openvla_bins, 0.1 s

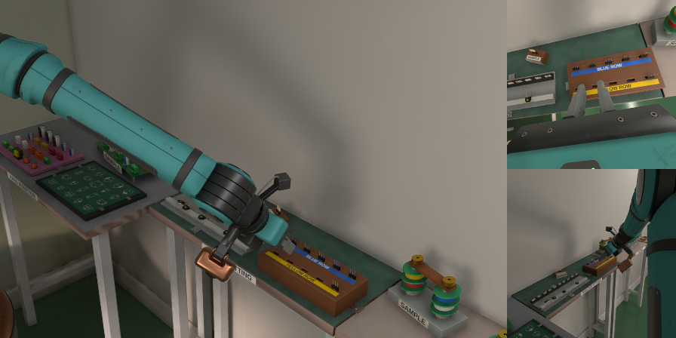R 56 145 1194, 46 47 75, 71 31 -63, 22. Base. Camera 764, 1 -89 -46

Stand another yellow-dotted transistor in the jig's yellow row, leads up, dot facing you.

121 123 137 118 122 136 50 128 128 128
